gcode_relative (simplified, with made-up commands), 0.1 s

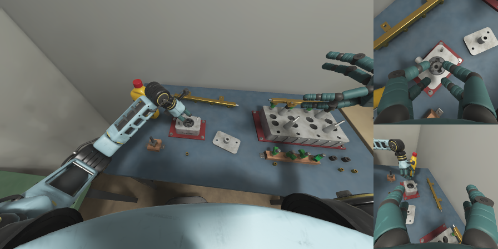R 383 -371 440, 70 63 -34, 71 -58 40, 112, tips 19 -66 131, 19 66 131, -19 66 131, -19 -66 131. L 518 -16 160, 28 -42 -86, -84 -55 -1, 21, tips 19 19 129, 19 -18 129, -19 -18 129, -19 18 129. Base. Head -3 56. Camera 125 -7 648, 56 -3 -83, -5 -100 0

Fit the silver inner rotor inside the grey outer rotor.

T1 G91 G1 X-0.3 Y0.5 Z0.2
T2 G91 G1 X-9.9 Y18.5 Z0.2 A-0.1 B-0.3 C-0.3 S17.8
T2 M100 (thumb) 0.0 12.3 5.2
T2 M100 (index) 0.0 -15.6 6.8
T2 M100 (middle) 0.0 -15.6 6.8
T2 M100 (ring) 0.0 15.6 6.8
